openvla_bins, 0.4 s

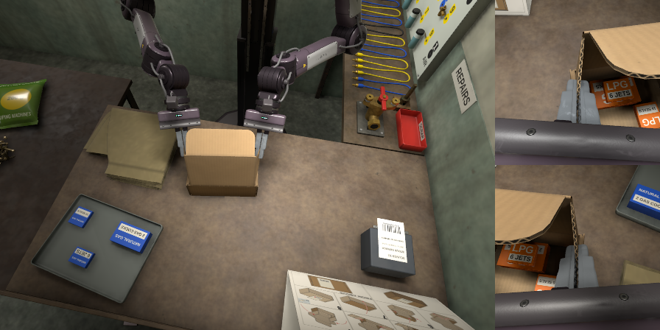R -182 -38 809, 9 96 26, -98 13 -16, 2. L 34 -33 813, -16 95 25, -97 -20 13, 2. Base. Camera 857, 3 -48 -87

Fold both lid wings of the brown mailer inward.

138 127 130 123 162 168 0 118 127 130 127 93 89 0 128 128 128
